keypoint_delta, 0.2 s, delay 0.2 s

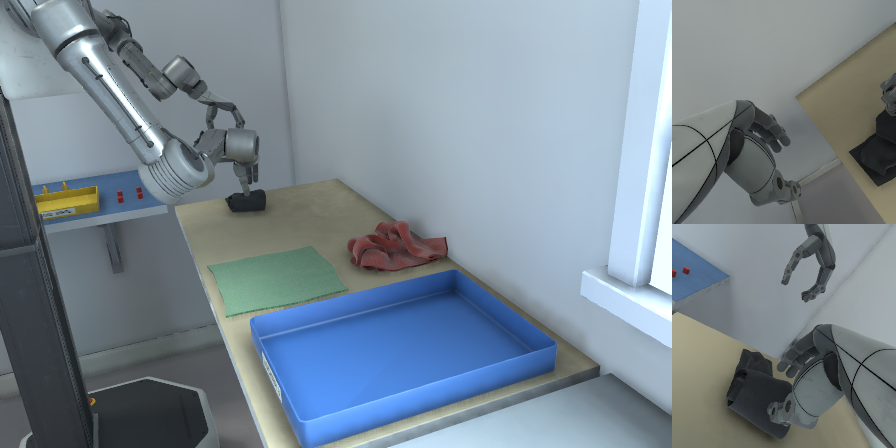R -287 496 1592, -4 95 31, -10 -32 94, 44, tips 14 21 134, 25 81 136, 6 81 136, -11 81 132. L -367 393 1795, 0 100 0, -94 0 -35, 50, tips 13 -17 134, 25 -84 135, 6 -84 136, -11 -84 131. Base. Camera 571, -2 37 93, 100 6 0

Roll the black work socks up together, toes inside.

R495535494504502494516500503t500500500m500499500r500500500 L500500500505500502497500499t500501500i500499500m500500500r500501500 B500500500
